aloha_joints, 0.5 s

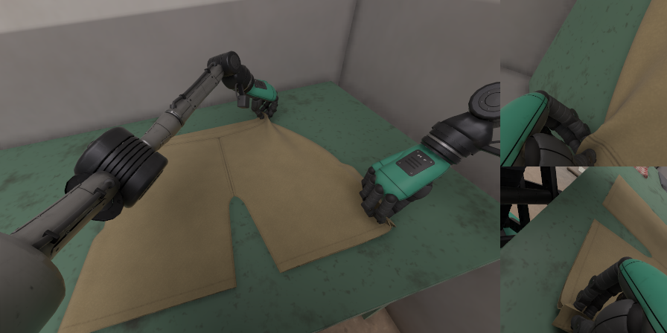R joints 75 43 -60 93 107 -93 -76, 475 -122 828, 0 0 -100, -55 83 0, 0, tips 16 42 123, 21 57 125, 4 58 125, -13 52 122, -28 54 110. L joints 81 18 -39 41 62 -62 -56, 772 195 823, 26 15 -95, -55 84 -2, 0, tips 16 -42 122, 21 -57 125, 4 -57 125, -12 -52 122, -27 -54 109. Torso joints 160. Base. Head 18 32. Camera 188 27 1202, 66 26 -70, 30 -95 -7
[1.420, 0.315, -0.675, 0.723, 1.076, -1.084, -0.986, 0.00, 0.016, -0.042, 0.122, 0.021, -0.057, 0.125, 0.004, -0.057, 0.125, -0.012, -0.052, 0.122, -0.027, -0.054, 0.109, 1.316, 0.748, -1.039, 1.623, 1.861, -1.625, -1.331, 0.00, 0.016, 0.042, 0.123, 0.021, 0.057, 0.125, 0.004, 0.058, 0.125, -0.013, 0.052, 0.122, -0.028, 0.054, 0.110, 0.160, 0.000, 0.000, 0.000, 0.313, 0.557]

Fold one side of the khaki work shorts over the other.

[1.402, 0.383, -0.649, 0.859, 1.086, -1.143, -0.932, 0.00, 0.016, -0.048, 0.120, 0.021, -0.052, 0.123, 0.004, -0.053, 0.124, -0.012, -0.051, 0.122, -0.027, -0.053, 0.109, 1.392, 0.716, -0.994, 1.681, 1.911, -1.680, -1.191, 0.00, 0.018, 0.062, 0.114, 0.020, 0.044, 0.120, 0.005, 0.050, 0.122, -0.013, 0.052, 0.121, -0.027, 0.053, 0.110, 0.160, 0.000, 0.000, 0.000, 0.311, 0.560]
